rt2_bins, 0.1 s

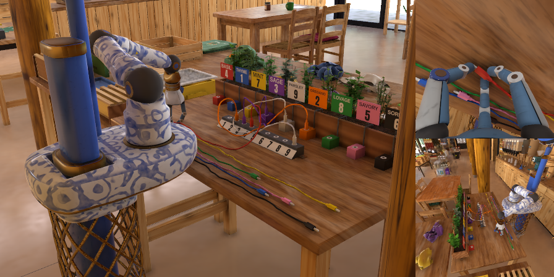R 372 383 836, 0 5 -100, 12 -99 -5, 23, tips 0 -30 146, 12 7 147, -13 7 147. Base. Camera -537 -1203 1505, 52 77 -38, 82 -57 -4

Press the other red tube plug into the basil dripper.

0 128 127 129 142 129 128 219 128 128 128 128 128 128 128 128 128 128 128 128
